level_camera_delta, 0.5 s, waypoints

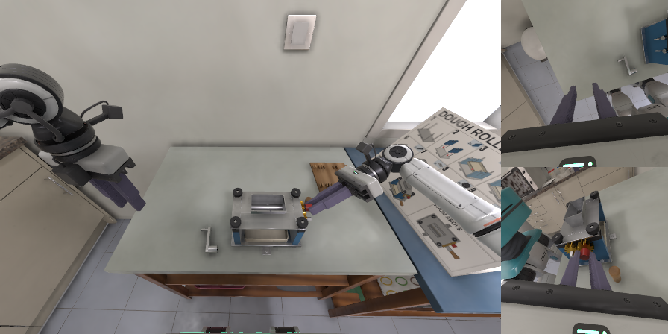R 181 437 258, -82 50 -28, 0 50 87, 21. L -290 349 219, 0 100 0, 98 0 -19, 37. Base. Head 0 46. Camera 526, 0 72 70, 100 0 0

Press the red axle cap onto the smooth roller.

R494500500500500500479 B500500500 E499500
